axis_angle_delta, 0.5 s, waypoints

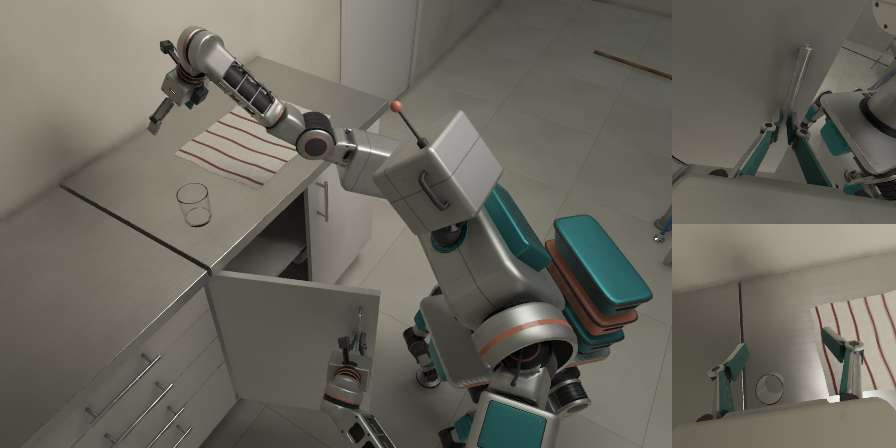R 861 -428 617, 41 -37 -83, -67 -74 0, 120. L 477 32 185, -35 -82 -45, -92 39 0, 11. Camera 689 759 1375, -14 -69 -71, -98 21 0

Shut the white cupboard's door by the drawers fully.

right position: 0.1 -0.1 0.1; rotation: -0.98 -0.20 -0.06 0.1
left position: -3.9 -13.8 -0.3; rotation: 0.02 -0.01 1.00 5.2; gripper: 0.0
